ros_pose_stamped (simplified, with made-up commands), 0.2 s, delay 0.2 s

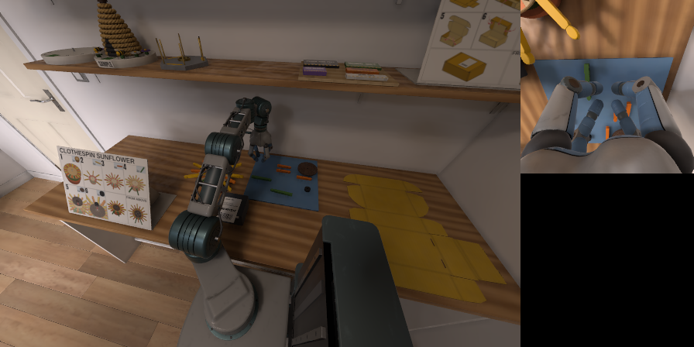R 101 -607 114, -1 1 -100, -72 -69 0, 28, tips 0 -23 157, 23 0 157, 0 24 157, -23 0 157. Base. Head -78 44. Camera -43 82 676, 15 -70 -69, -98 -21 0
pose: {position: {x: 0.1014, y: -0.6068, z: 0.1144}, orientation: {x: -0.919, y: 0.394, z: 0.006, w: 0.004}}
gripper: {position: 0.0281}
thumb: {thumb_x: 0.0000, thumb_y: -0.0233, thumb_z: 0.1570}
index: {index_x: 0.0231, index_y: 0.0000, index_z: 0.1570}
middle: {middle_x: 0.0000, middle_y: 0.0237, middle_z: 0.1573}
ring: {ring_x: -0.0233, ring_y: 0.0000, ring_z: 0.1572}
base: {forward: 0.0000, left: 0.0000, turn_left: 0.000}
head: {pan: -1.361, tilt: 0.767}

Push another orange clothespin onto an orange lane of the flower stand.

pose: {position: {x: 0.0030, y: -0.6541, z: 0.0817}, orientation: {x: -0.914, y: 0.405, z: 0.003, w: 0.001}}
gripper: {position: 0.0282}
thumb: {thumb_x: 0.0000, thumb_y: -0.0234, thumb_z: 0.1570}
index: {index_x: 0.0232, index_y: 0.0000, index_z: 0.1570}
middle: {middle_x: 0.0000, middle_y: 0.0239, middle_z: 0.1572}
ring: {ring_x: -0.0240, ring_y: 0.0000, ring_z: 0.1571}
base: {forward: -0.0001, left: 0.0000, turn_left: 0.000}
head: {pan: -1.360, tilt: 0.767}
